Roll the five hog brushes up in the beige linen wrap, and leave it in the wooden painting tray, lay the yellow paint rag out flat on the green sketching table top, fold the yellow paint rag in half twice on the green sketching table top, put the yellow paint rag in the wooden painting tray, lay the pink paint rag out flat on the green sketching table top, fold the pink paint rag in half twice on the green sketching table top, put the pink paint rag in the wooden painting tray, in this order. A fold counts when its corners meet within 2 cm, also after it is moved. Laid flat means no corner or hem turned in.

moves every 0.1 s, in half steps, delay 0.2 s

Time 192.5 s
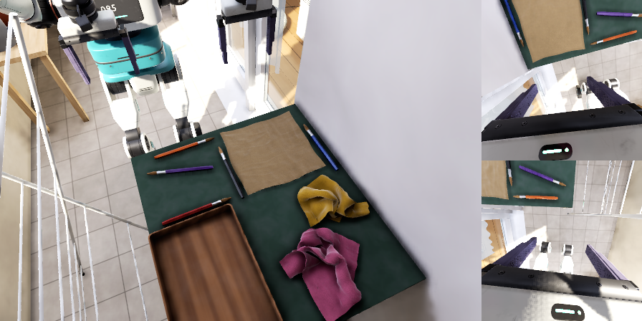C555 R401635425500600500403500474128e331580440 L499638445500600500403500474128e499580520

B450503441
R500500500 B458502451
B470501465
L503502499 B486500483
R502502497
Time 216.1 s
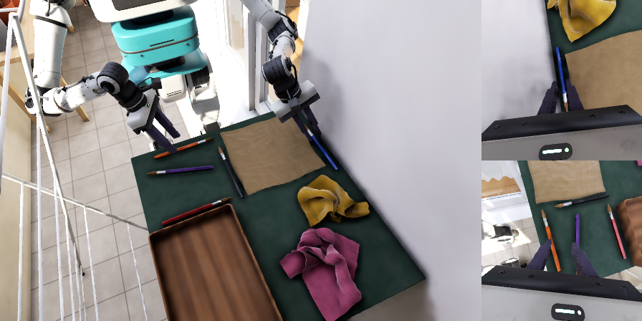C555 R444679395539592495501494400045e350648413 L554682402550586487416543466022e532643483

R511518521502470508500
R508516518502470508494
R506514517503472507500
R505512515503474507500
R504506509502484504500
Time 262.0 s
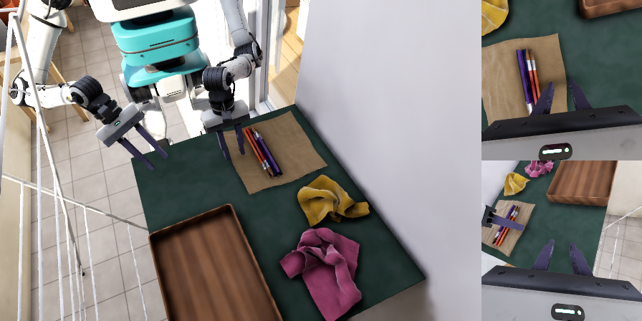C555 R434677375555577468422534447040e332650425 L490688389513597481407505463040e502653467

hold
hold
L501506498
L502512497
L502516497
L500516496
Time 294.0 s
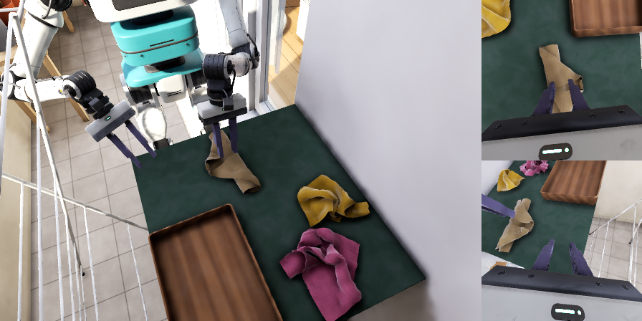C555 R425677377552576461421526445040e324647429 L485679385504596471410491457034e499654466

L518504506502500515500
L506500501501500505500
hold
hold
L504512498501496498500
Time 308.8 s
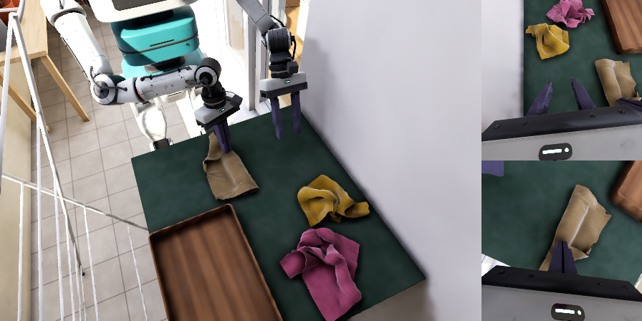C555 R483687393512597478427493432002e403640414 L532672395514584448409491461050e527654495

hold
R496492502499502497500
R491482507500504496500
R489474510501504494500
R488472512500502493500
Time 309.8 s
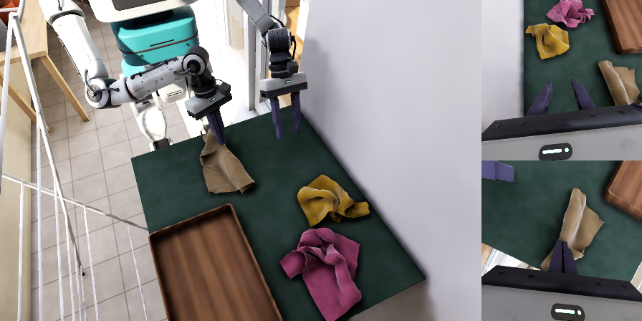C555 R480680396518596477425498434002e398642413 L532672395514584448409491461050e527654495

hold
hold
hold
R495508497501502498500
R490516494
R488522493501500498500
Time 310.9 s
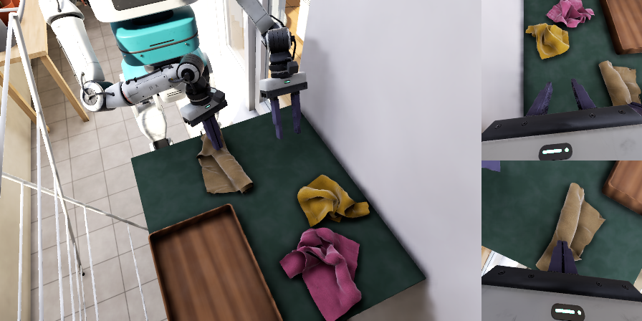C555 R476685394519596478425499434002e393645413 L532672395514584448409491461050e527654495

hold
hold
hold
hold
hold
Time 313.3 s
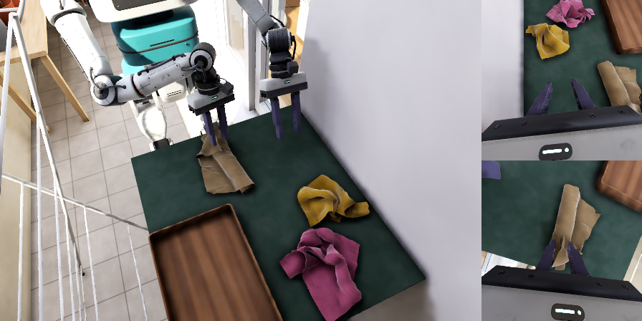C555 R478681397505596473418489444028e402641415 L532672395514584448409491461050e527654495

R501512503497512510500e521478501
R499512502e505490496
R498514499e495496492
R498514499e495496492
hold
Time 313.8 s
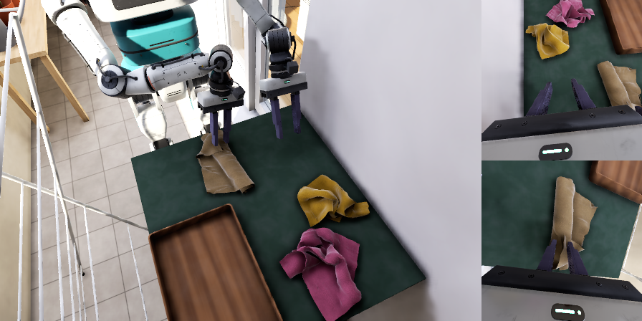C555 R478684398492595470413479455028e410634415 L532672395514584448409491461050e527653495

hold
hold
R498500499500500500496
hold
R498500499500500500494
R497500498500500500494
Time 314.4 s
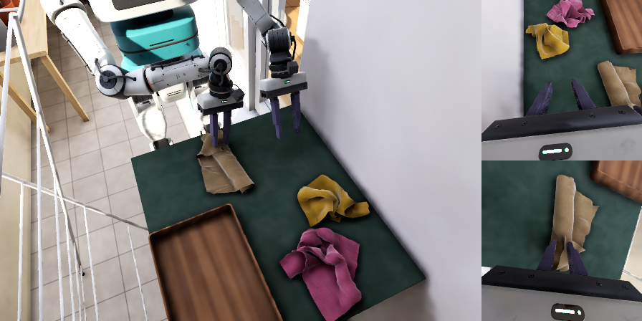C555 R478685398492595470413479455028e409633414 L532672395514584448409491461050e527653495

R497500498500500500494
R497498498500500500494
R495498497
R495498497500500500496
R494500499
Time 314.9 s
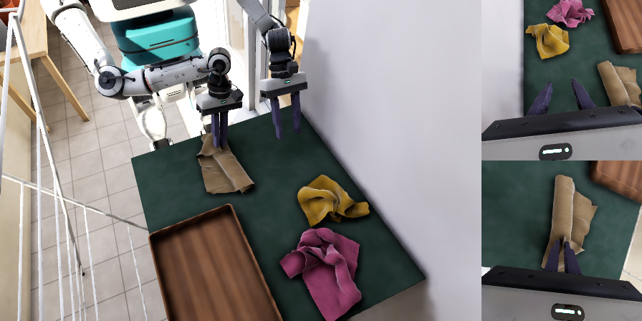C555 R477685397492595470413479455012e408633414 L532672395514584448409491461050e527653495

R496500500500500500497
R498500499
hold
hold
hold
hold
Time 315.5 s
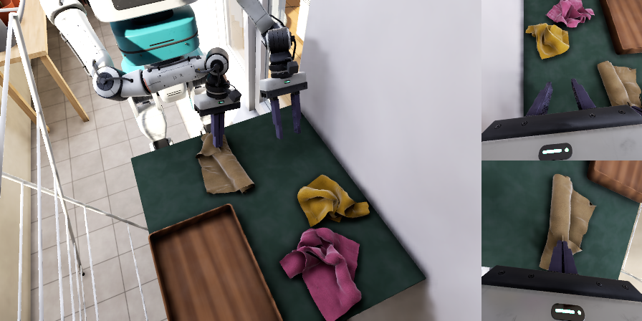C555 R476685397492595470413479455002e407634413 L532672395514584448409491461050e527653495

R498490499500500496500
R497482501501500491500
R495480501501500491500
R496482500501498491500
R498490499
hold
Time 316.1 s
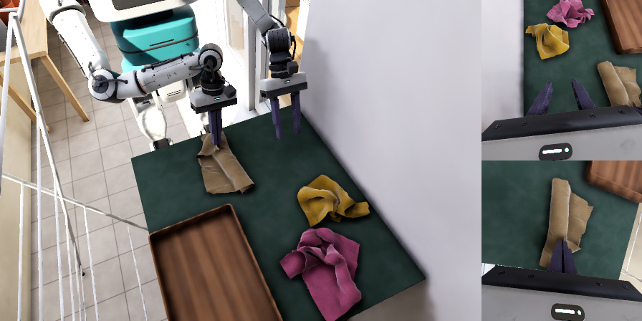C555 R475682397497596471412483455002e404634411 L532672395514584448409491461050e527653495

hold
hold
R487492506499504490500
R474486512498508480500
R464486514499510478500e439520482
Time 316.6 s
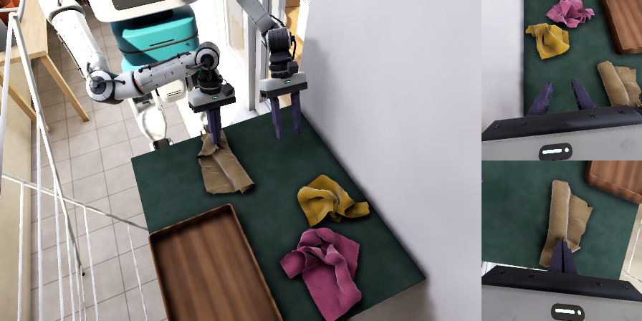C555 R475680397500596471412486454002e403635411 L532672395514584448409491461050e527653495

R463488515498510480500e437508477
R463496515498510480500e436516486
R464502514497512477500e436528499
R465508512497514477500
R466510510497516477500
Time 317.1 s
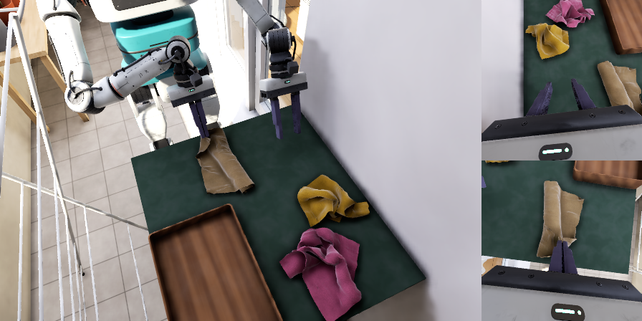C555 R466677401516593468408502462002e387640407 L532672395514584448409491461050e527654495

R467514508498516480500
R470518508500516481500
R472522504500514481500
R471524502499514483500
R474526501499514483500
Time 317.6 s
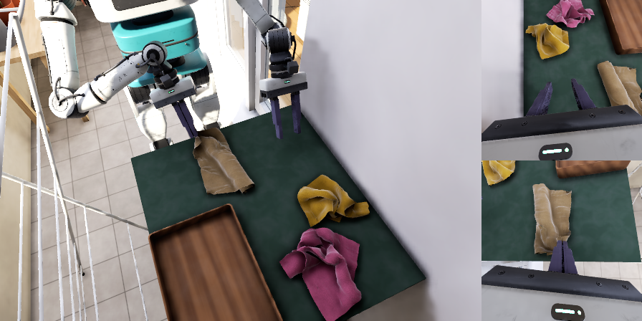C555 R456681403531587462406523477002e370648410 L532672395514584448409491461050e527654495

R478530498500514484500
R479530497502514485500e447520534
R481524496502514485500
R490514497
hold
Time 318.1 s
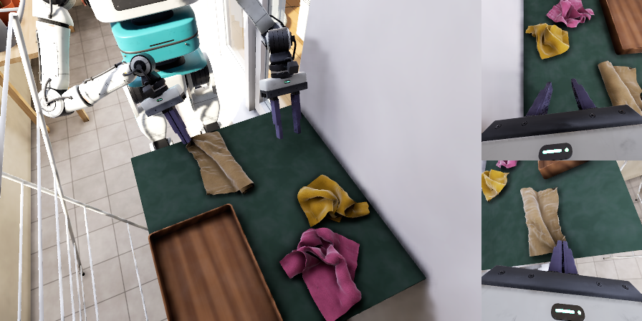C555 R450688403539582457408538489002e354654418 L532672395514584448409491461050e527654495

R500502500501500498500
hold
hold
hold
R496500495
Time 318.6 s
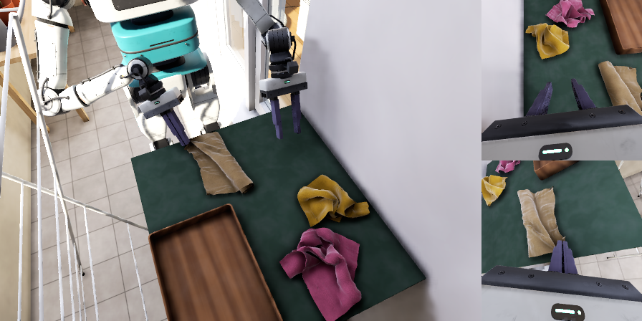C555 R449690403540581457409541491002e350655420 L532672395514584448409491461050e527654495

R490502489
R486504485501500498500
R484504484500500496500
R482504483
R481504484
R485504486501500498500
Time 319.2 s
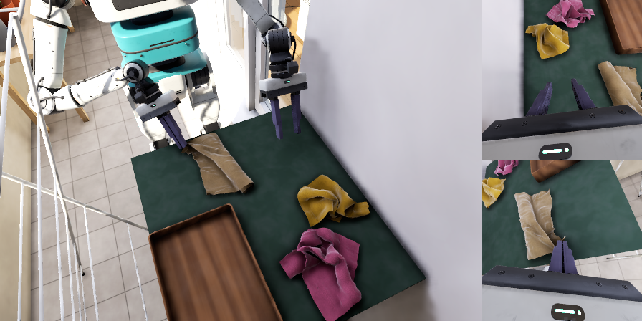C555 R447690400541580457409542491002e346653420 L532672395514584448409491461050e527654495

R490502489
R494502494
hold
hold
hold
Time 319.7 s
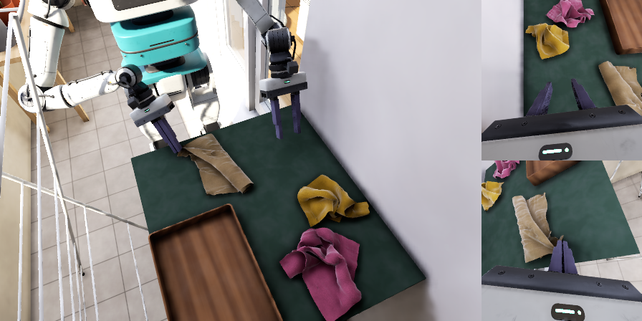C555 R443691397543580457410543491002e341651420 L532672395514584448409491461050e527654495

R500500500498500499516
hold
hold
hold
hold
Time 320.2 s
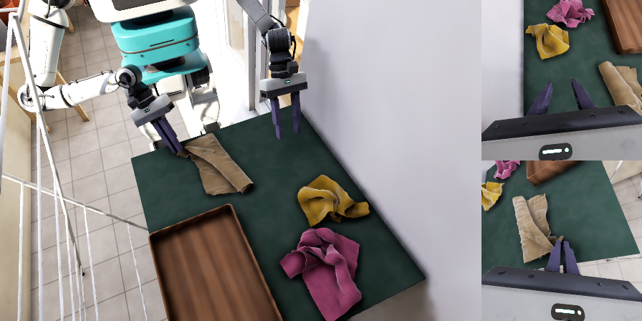C555 R443691397543579456410544491017e340651420 L532672395514584448409491461050e527654495

hold
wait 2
R492480502500500500506 L499496495498500496500
R485462502500500500512 L497490489494500494500
R482460503 L497486486492500493500
R488466505502500501520e495484485 L498486485491500492500
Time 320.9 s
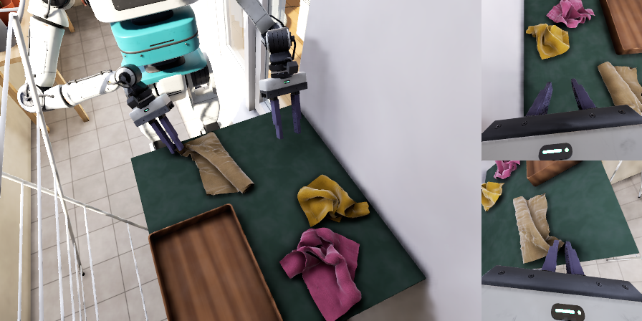C555 R443691397543579457410543491018e340651420 L532672395514584448409491461050e527654495

R500478500497494505500 L497486482491500492500
R512490495489486510514 L495486481492500493500
R529496494486482512500 L495484481492500493500
R543494491486482512508 L495484481492500493500
R554494488488484512500 L496486484492502493500
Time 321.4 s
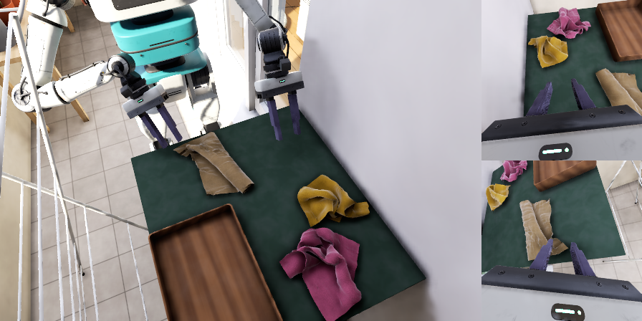C555 R441682397542579456410540485046e341648417 L531668390520579442408495461050e525654494

R559496486488484512507 L496488484492502493500
R565498488488482512500 L497488486492500493500
R571498486487482511508 L497490489492500493500
R571498486487482511500e572486480
R568496487488482512508e570482481 L501500498498500499500
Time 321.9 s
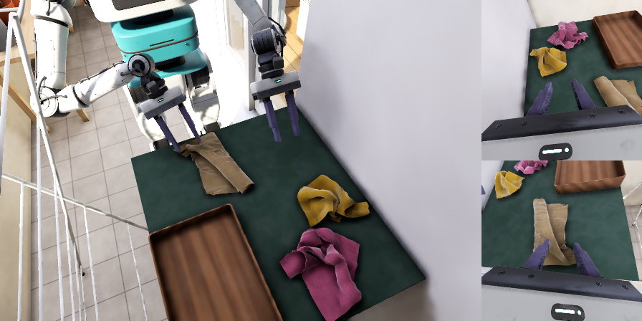C555 R456681394540579453410526466061e358648411 L530664386525573436408498462050e524654492

R565496488488482512500e565482488
R561498487487482511508e558482493 L500498500
R551498488487484511500e548482494
R539498493487484511500e538484495
R524498495
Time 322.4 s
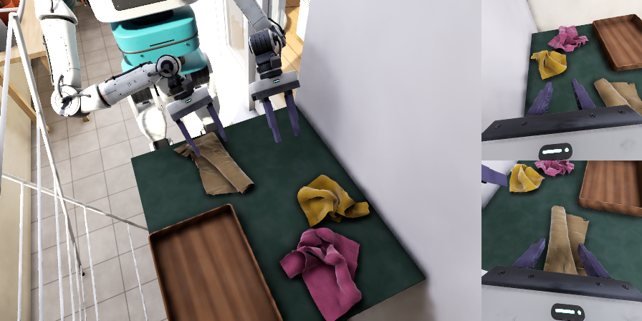C555 R474680390539577451415511449085e376644407 L530663385527571434408500462050e524655492

hold
R500498500
R499498502500500500500
hold
R500500500
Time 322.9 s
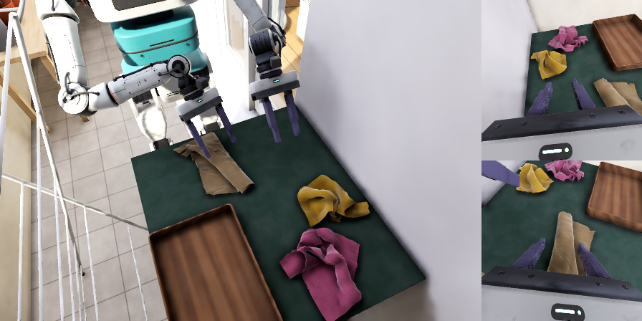C555 R480680389539576449418503443085e381641406 L529663385526571435408499462050e524655492

Le480514495
Le455528490
Le444532485
Le442528484
Le440524483
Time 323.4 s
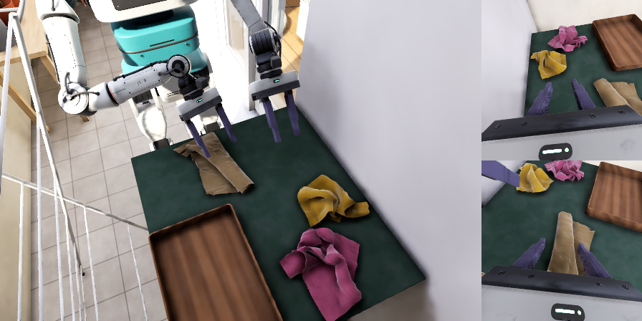C555 R480680389539576449418503442085e382641406 L530663385526571434407499462050e520658491

hold
Le484506495
hold
L500500500
R500500500
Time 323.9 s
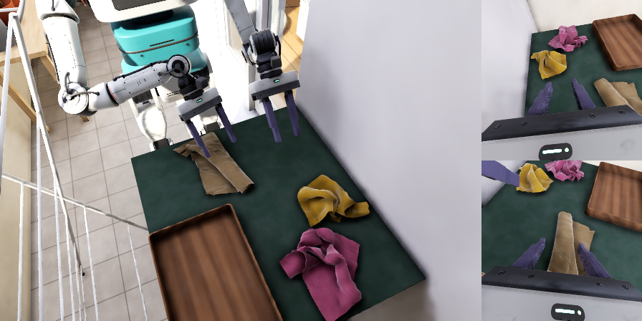C555 R480680389539576449418503443085e382641406 L529664385526571434407499462050e508662488

hold
Re499512509
Re500530523
Re501538533
R500500500e501534533 L500500500
R500500500500500500500e502520520
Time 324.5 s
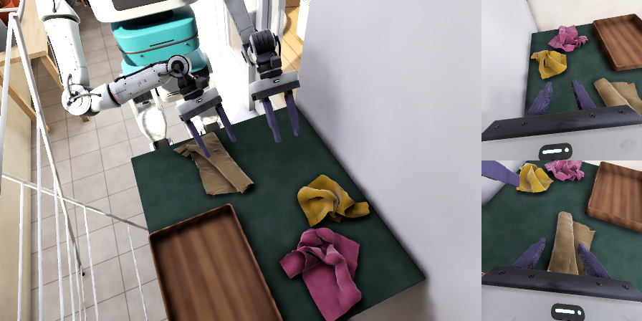C555 R480680389539577449418503442085e382644409 L530664385526571434407499462050e508663488

hold
hold
hold
R500512496499500502500
R500524493498500503500
R501534491498500503500
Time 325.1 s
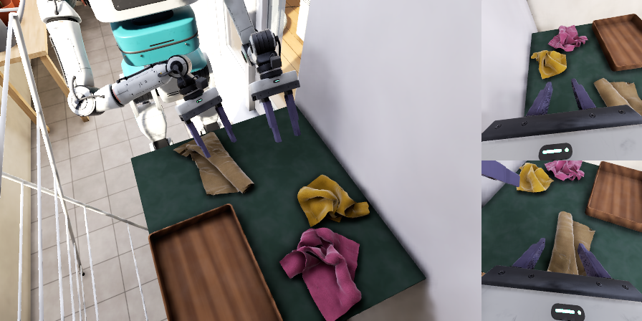C555 R480680389539577449418503442085e382649413 L530664385526571434407499462050e508663488

R501536491498500503500
R501536491
R501534491496500502500
R500526493
R500516496498500503500
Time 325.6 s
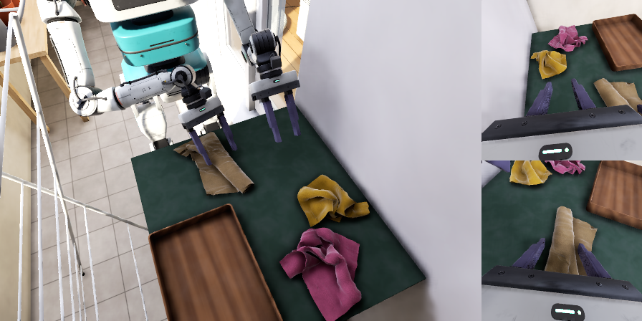C555 R480688387537577448418500442085e382651415 L530664385526571434407499462050e508663488

R499508497
hold
R500500500
R500500500500500500496
hold
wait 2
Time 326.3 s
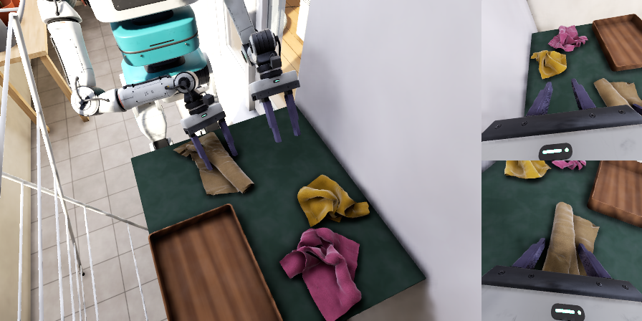C555 R480693385535577446418497442085e382651415 L530664385526571434407499462050e508663488

R500500500500500500496
hold
R500500500500500500496
hold
R500500500500500500496
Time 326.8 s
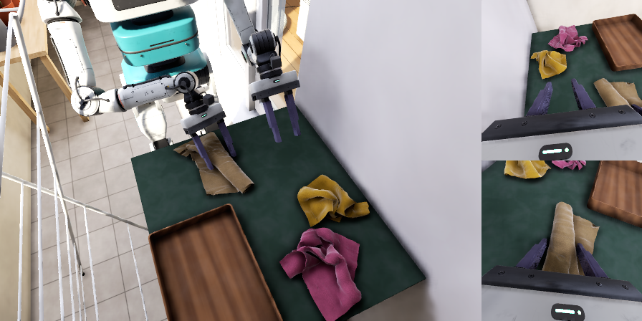C555 R480693385535577446418497442077e382651415 L530664385526571434407499462050e508663488

hold
hold
hold
R500500500500500500496
hold
R500500500500500500496
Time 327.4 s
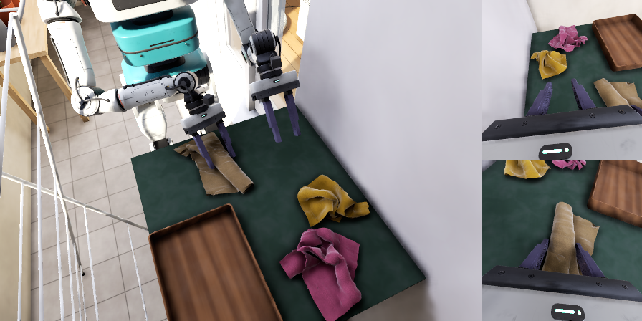C555 R480693385535577446418497442069e382651415 L530664385526571434407499462050e508663488

hold
R500500500500500500496
hold
R500500500500500500496
hold
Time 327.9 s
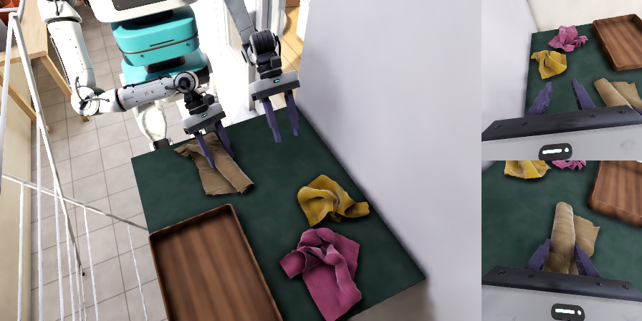C555 R480693385535577446418497442057e382651415 L530664385526571434407499462050e508663488

R500500500500500500496
hold
hold
hold
R500500500500500500496
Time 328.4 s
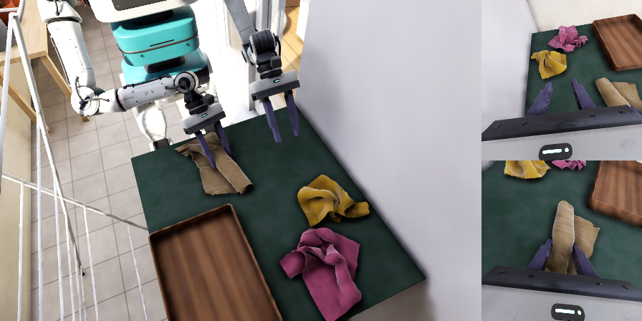C555 R480693385535577446418497442050e382651415 L530664385526571434407499462050e508663488

hold
R500502500500500500496
hold
R498502499500500500496
hold
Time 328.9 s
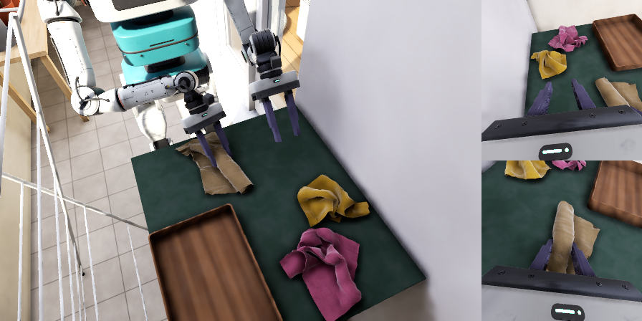C555 R480692385535577446418497442046e382651415 L530664385526571434407499462050e508663488

R500502500500500500496
hold
R500500500500500500496
hold
hold
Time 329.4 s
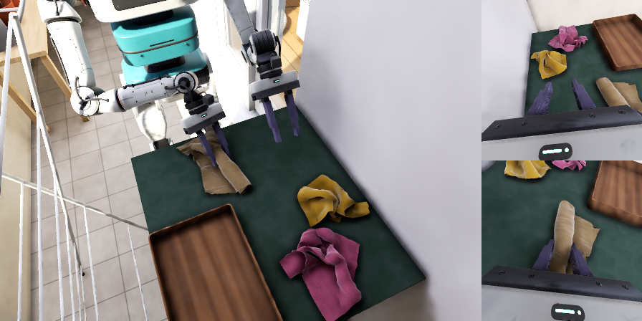C555 R480693385535576446418497442039e382651415 L530664385526571434407499462050e508663488

hold
R500490500500500500496
R500480500
R501474498
R501472498500500500496
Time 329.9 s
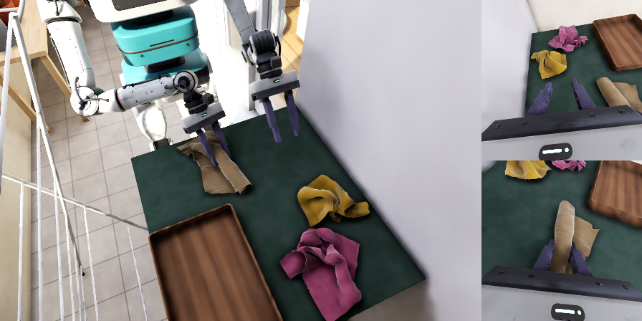C555 R480692385535577446418497442038e382651415 L530664385526571434407499462050e508663488

R500470500e504486489
R501470503500500500496
R500476500
R500480500500500500496
R500488500
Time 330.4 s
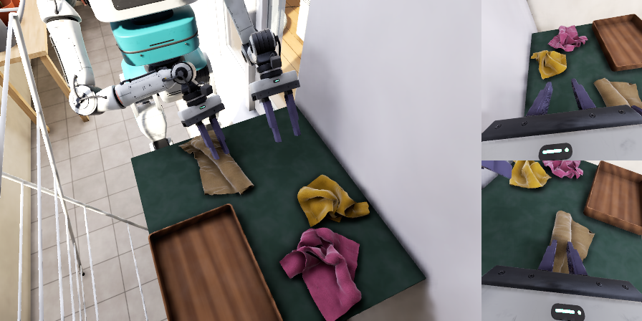C555 R480684385535577446418497442026e383649413 L530663385526571434407499462050e508662488

R500496500500500500496
hold
R500500500500500500496
hold
R500500500500500500496
